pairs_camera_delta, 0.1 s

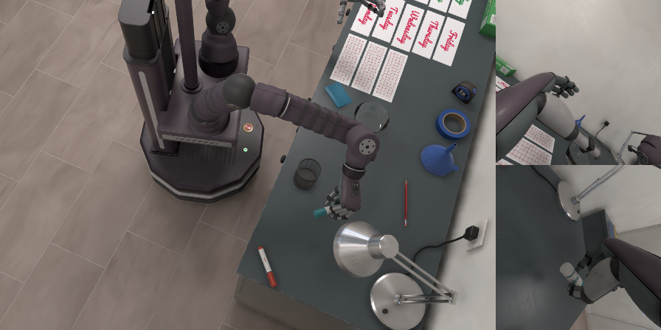R 253 135 1392, -50 47 73, 33 88 -34, 8, tips 15 24 139, 15 58 141, 7 37 67, -9 36 58, -23 35 53. L 366 -488 1490, 15 92 -35, -96 22 17, 114, tips 15 24 137, 21 -109 141, 4 -109 141, -13 -110 136, -28 -111 118. Camera 2271, 6 -38 -92

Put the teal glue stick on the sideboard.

R: position x=+30 y=+8 z=+46 rotation rx=+0.4 ry=-0.9 rz=-3.9 grip=-8 thumb thumb_x=+2 thumb_y=+13 thumb_z=-3 index index_x=+2 index_y=-12 index_z=-5 middle middle_x=+0 middle_y=+1 middle_z=-1 ring ring_x=+0 ring_y=+1 ring_z=-1 little little_x=+0 little_y=+1 little_z=-1 | L: position x=+0 y=+0 z=+0 rotation rx=+0.0 ry=+0.1 rz=+0.0
